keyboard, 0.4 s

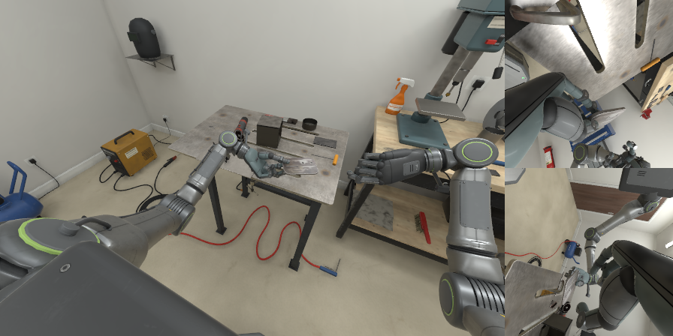R 334 418 456, -49 48 73, -83 0 -56, 39, tips 18 17 138, 18 94 139, 8 52 89, -11 48 79, -25 47 71. L 131 496 567, 91 -24 -35, -23 -97 5, 0, tips 19 -45 148, 32 -63 149, 1 -63 148, -11 -44 76, -24 -45 69. Head 26 42. Camera 1511, 0 67 74, 100 0 0

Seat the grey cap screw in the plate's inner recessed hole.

R> d2 r1 s1 x1 L> a31 f9 s7 q16 x1
